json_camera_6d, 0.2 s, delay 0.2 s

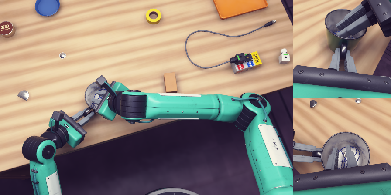R -161 0 1014, -60 -11 79, 47 -85 24, 20. L -194 54 1019, 53 -45 72, 76 62 -17, 12. Camera 1892, 0 -27 -96
{"right": {"position": [-0.161, 0.000, 1.014], "rotation": [-0.647, -0.520, -0.557, 0.473, -0.847, 0.242], "gripper": 0.020}, "left": {"position": [-0.194, 0.054, 1.019], "rotation": [0.371, -0.638, -0.675, 0.764, 0.623, -0.169], "gripper": 0.012}}

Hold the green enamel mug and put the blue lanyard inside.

{"right": {"position": [-0.128, 0.002, 0.954], "rotation": [-0.628, -0.514, -0.584, 0.473, -0.848, 0.238], "gripper": 0.024}, "left": {"position": [-0.194, 0.054, 1.019], "rotation": [0.372, -0.637, -0.675, 0.762, 0.625, -0.169], "gripper": 0.000}}
